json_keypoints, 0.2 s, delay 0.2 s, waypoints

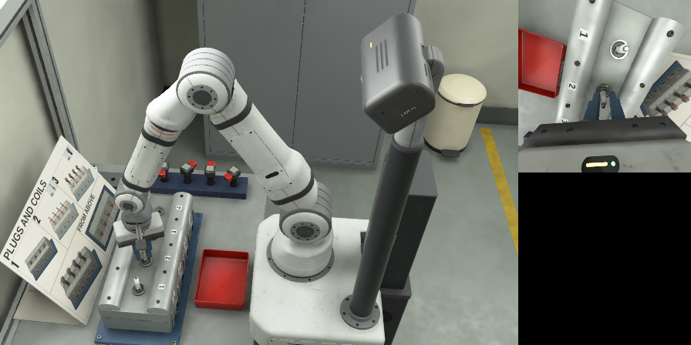R 452 -2 148, 1 0 -100, 91 40 1, 17. Base. Camera 131 856 1341, 3 -70 -71, -100 -7 2
{"arm": {"points": [451.7, -2.4, 268.1, 435.6, -9.6, 147.9, 469.3, 5.3, 148.2]}, "base": [0.0, 0.0, 0.000]}

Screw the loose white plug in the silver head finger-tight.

{"arm": {"points": [451.1, -3.0, 268.9, 447.6, -20.3, 148.8, 455.7, 15.7, 149.0]}, "base": [0.9, 0.0, 0.000]}
